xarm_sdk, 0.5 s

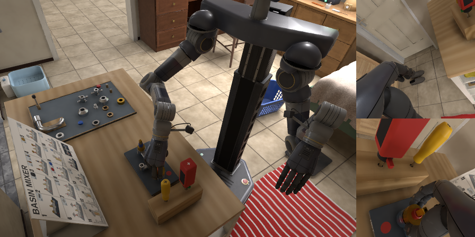R 555 -31 909, 0 0 -100, 91 42 0, 32, tips 15 23 124, 25 69 125, 7 70 126, -9 41 58, -21 41 52. L 347 351 1016, 0 0 -100, -100 0 0, 96, tips 15 12 123, 21 -106 124, 4 -106 125, -13 -107 122, -28 -104 102. Base. Camera 937 320 1693, -58 -43 -70, -62 78 4
right.set_servo_cartesian([554.9, -31.2, 908.5, -180.0, -0.3, 114.7])
right.set_gripper_position(280)
right.move_thumb(14.6, 22.8, 124.2)
right.move_index(24.6, 68.7, 125.2)
right.move_middle(6.5, 70.3, 125.6)
right.move_ring(-9.4, 40.8, 57.7)
right.move_little(-21.4, 40.9, 52.2)
left.set_servo_cartesian([346.8, 351.4, 1015.9, -179.8, -0.1, -90.0])
left.set_gripper_position(850)
left.move_thumb(15.0, 12.0, 123.1)
left.move_index(21.1, -105.7, 124.2)
left.move_middle(4.0, -106.2, 125.3)
left.move_ring(-12.6, -106.9, 121.5)
left.move_little(-28.2, -104.4, 102.2)
base.move(0.0, 0.0, 0.0)

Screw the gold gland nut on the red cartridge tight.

right.set_servo_cartesian([554.6, -31.5, 908.9, -179.8, 0.2, 77.1])
right.set_gripper_position(151)
right.move_thumb(18.7, 43.8, 119.1)
right.move_index(22.8, 57.8, 122.3)
right.move_middle(5.9, 57.6, 121.4)
right.move_ring(-10.4, 41.6, 56.9)
right.move_little(-21.6, 41.5, 50.7)
left.set_servo_cartesian([346.5, 351.4, 1016.1, -179.8, 0.0, -90.0])
base.move(-0.1, -0.1, 0.0)
